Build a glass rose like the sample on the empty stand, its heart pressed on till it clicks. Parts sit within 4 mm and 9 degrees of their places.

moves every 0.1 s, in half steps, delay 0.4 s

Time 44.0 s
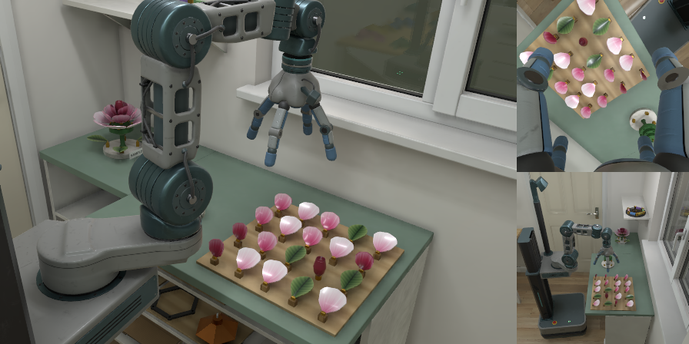C528 R527607492500600500414500551160t500407658i593500658m500593658r407500658e472541445

R496498501
hold
hold
R502500499
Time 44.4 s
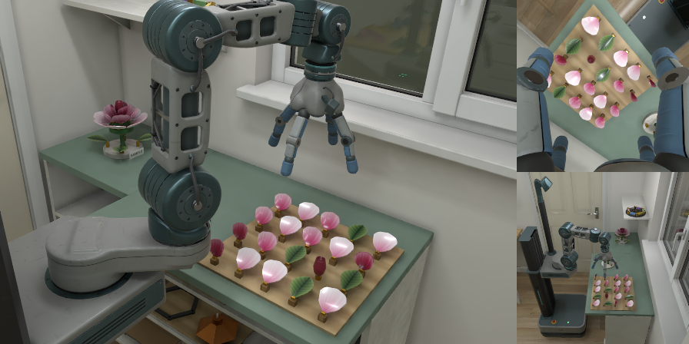C528 R534607485500600500419500558160t500407658i593500658m500593658r407500658e475541443

hold
hold
R500500500
hold
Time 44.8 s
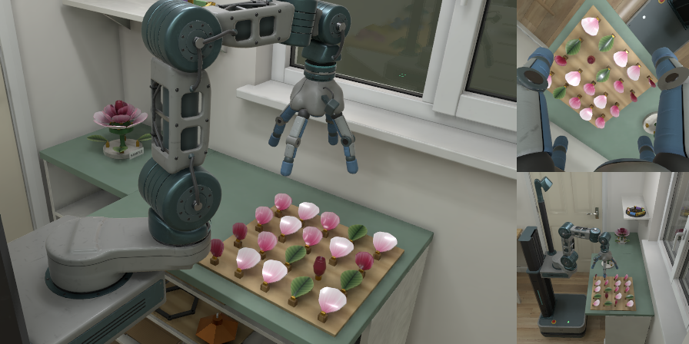C528 R533607485500600500419500558160t500407658i593500658m500593658r407500658e475541443

hold
R506508505500504500500t500512500i488500500m500488500r512500500
R515520514503510500500
R529538526503518500500t500511499i489500499m500489499r511500499
R540554538504526499500t500510499i490500499m500490499r510500499
R552570552507534500500t500512500i489500500m500489500r511500500
R561582557507540500500t500512500i488500500m500488500r512500500
